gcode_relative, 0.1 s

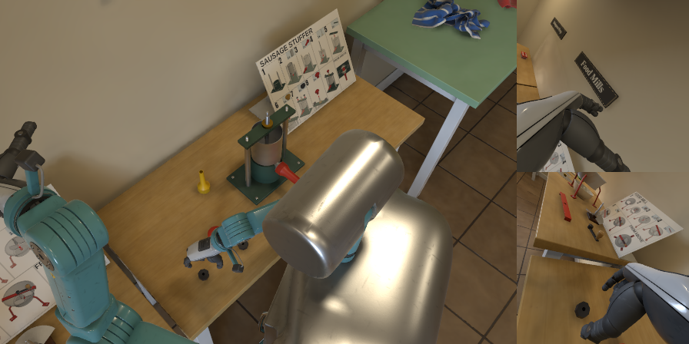R 387 -68 847, 0 0 -100, 92 39 0, 47, tips 15 4 125, 15 89 126, 6 44 74. L 541 132 1561, 64 -76 -11, -75 -65 14, 96, tips 15 12 123, 21 -106 124, 4 -106 125. Base. Camera 44 336 2048, 23 -52 -82, -92 -40 0

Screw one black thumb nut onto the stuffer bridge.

T1 G91 G1 X0.0 Y0.0 Z0.0 A0.0 B0.0 C0.0 S51.9
T1 M100 (thumb) 0.0 -4.1 0.0
T1 M100 (index) 2.0 4.8 0.0
T1 M100 (middle) -1.0 1.0 10.9
